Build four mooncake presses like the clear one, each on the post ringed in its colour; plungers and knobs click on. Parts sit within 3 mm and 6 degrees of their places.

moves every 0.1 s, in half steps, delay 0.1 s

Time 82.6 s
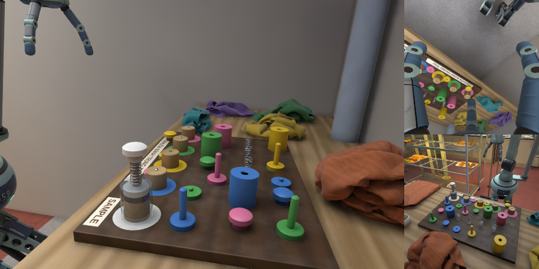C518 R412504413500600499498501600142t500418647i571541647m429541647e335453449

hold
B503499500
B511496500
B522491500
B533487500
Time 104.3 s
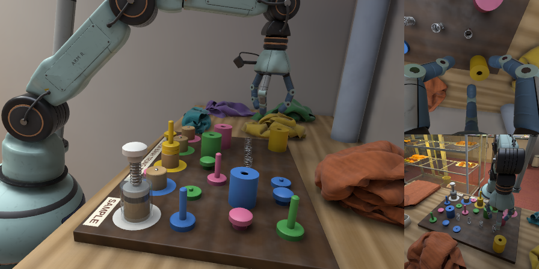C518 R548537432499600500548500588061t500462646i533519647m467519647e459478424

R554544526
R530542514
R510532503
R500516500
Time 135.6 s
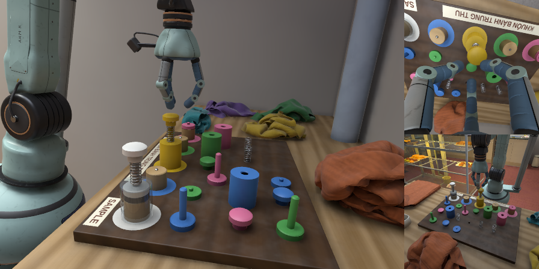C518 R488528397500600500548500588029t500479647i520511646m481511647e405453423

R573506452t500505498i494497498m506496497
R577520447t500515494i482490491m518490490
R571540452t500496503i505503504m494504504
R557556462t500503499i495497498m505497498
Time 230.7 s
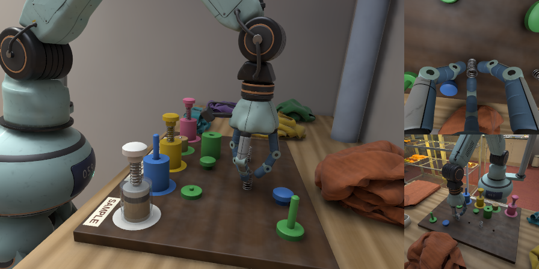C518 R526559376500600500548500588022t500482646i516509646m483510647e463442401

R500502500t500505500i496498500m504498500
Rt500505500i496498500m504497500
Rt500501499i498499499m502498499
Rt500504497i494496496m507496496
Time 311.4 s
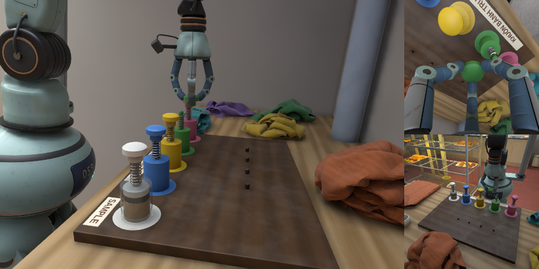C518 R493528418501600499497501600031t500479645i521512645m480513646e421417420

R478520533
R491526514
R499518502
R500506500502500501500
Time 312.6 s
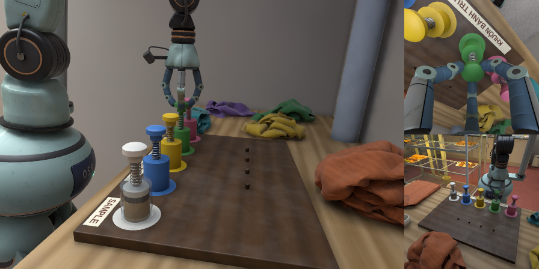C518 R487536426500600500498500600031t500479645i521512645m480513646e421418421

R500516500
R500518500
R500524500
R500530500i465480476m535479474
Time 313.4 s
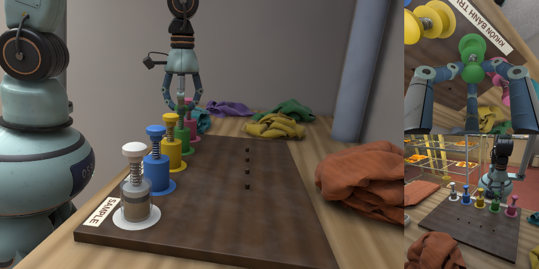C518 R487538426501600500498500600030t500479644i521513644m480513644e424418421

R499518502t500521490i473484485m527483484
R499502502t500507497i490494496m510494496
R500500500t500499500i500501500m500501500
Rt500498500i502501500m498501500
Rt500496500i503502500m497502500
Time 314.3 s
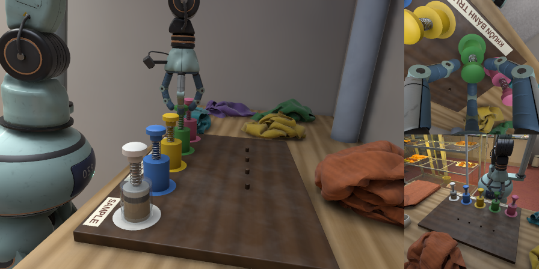C518 R487538426500600500498500600047t500469646i528516646m474516646e423418421

Ri500500501
R499498502
R500492503
R500476503
R499458502
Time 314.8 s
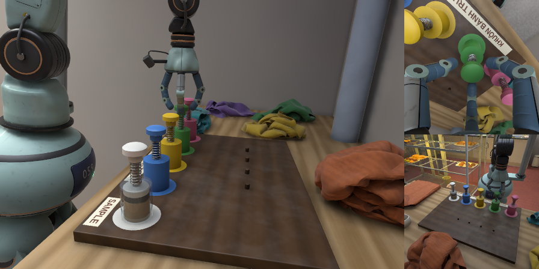C518 R487537426500600500498500600051t500467646i529517647m471517646e422418421

R497434500
R496412499t500493501i506503500m494503501
R484408497t500481501i516509500m484509501
R473422496t500471500i525514500m474514500
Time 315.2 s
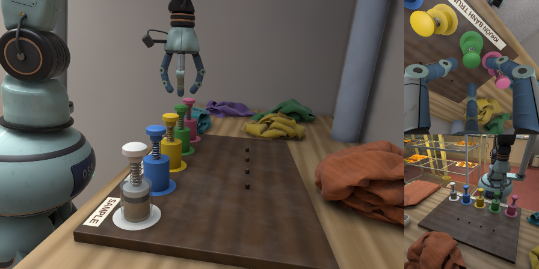C518 R487524426500600500498500600054t500465646i530517647m470518647e413416420

R465456495t500465500i531518500m469518500
R467486496t500472500i528516499m471516499
R478490498
R493480499t500491499
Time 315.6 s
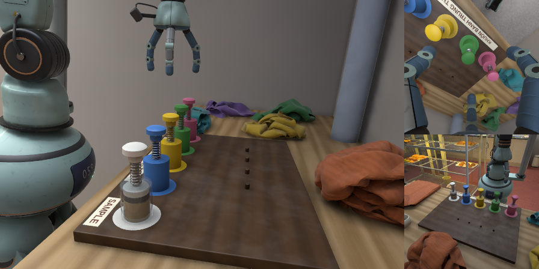C518 R480513425500600500498500600130t500427648i563536648m437536648e401415419

R500472500
R500472500
R500482500
hold
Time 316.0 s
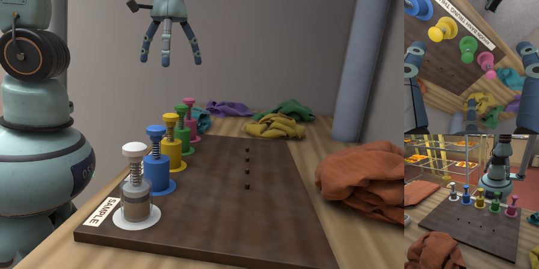C518 R479507425500600500498500600142t500418647i571541646m428541647e398415419

R500500500
hold
hold
hold
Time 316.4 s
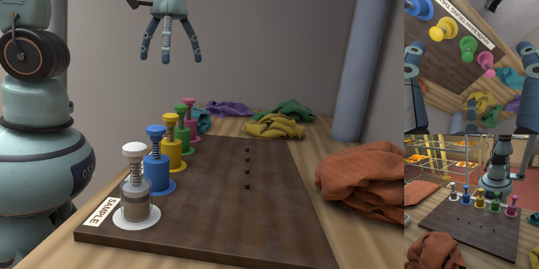C518 R479507425500600500498500600142t500418646i571541646m428541647e398415419

hold
hold
hold
hold
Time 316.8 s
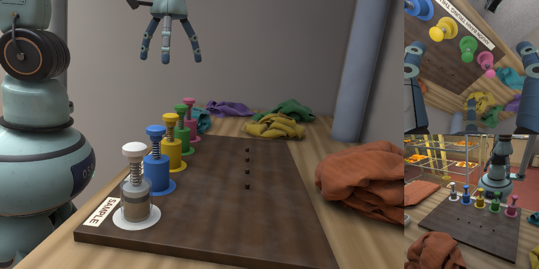C518 R479507425500600500498500600142t500418646i571541646m428541647e398415419

hold
hold
hold
hold
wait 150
done
